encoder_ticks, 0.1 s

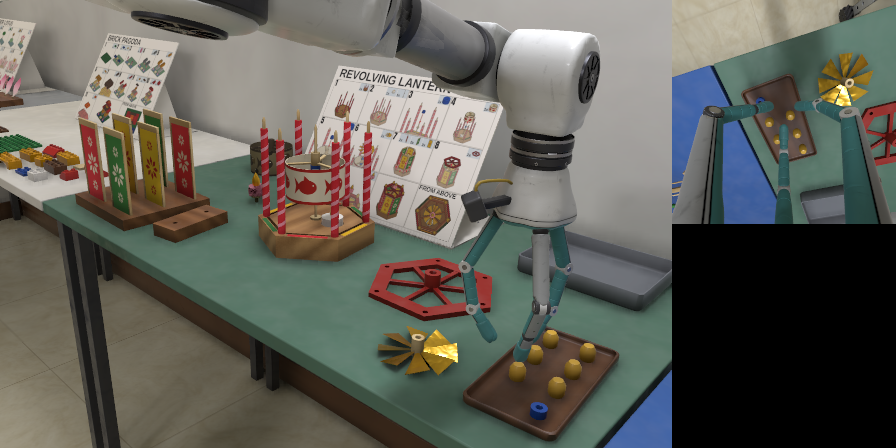R joints 87 97 -101 92 90 -74 -39, 349 -721 74, 0 1 -100, 84 55 0, 37, tips 0 -25 199, 22 13 199, -22 12 199. Torso joints 327. Base. Camera -277 -890 448, 78 51 -36, 55 -84 1
3040,3154,904,3094,3077,1210,1610,37,0,-25,199,22,13,199,-22,12,199,327,0,0,2048

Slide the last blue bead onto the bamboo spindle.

3014,3146,882,3020,3097,1255,1581,37,0,-25,199,22,13,199,-22,12,199,327,0,0,2048
